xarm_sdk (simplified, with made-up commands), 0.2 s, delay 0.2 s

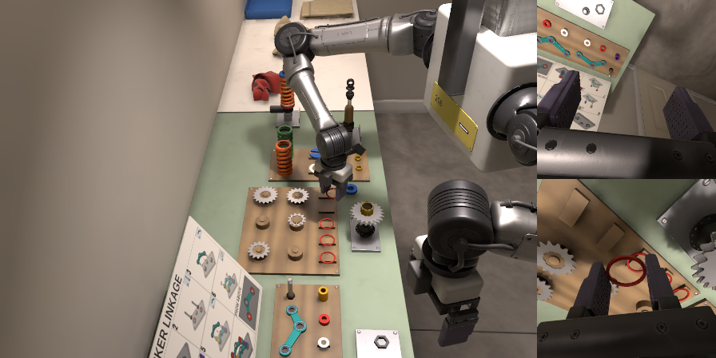R 326 -135 101, -3 -3 -100, -61 79 0, 41. L 371 498 433, 0 0 -100, 0 100 0, 94. Base. Camera 651 876 1040, -11 -76 -64, -98 19 -6
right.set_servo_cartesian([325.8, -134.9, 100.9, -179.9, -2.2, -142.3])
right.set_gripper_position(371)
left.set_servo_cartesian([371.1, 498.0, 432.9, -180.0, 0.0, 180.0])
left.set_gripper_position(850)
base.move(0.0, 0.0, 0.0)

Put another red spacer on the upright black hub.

right.set_servo_cartesian([282.3, -66.9, 135.1, -180.1, -4.8, -141.8])
right.set_gripper_position(278)
left.set_servo_cartesian([371.0, 498.7, 433.2, -180.0, 0.0, 180.0])
base.move(0.0, -0.1, 0.0)
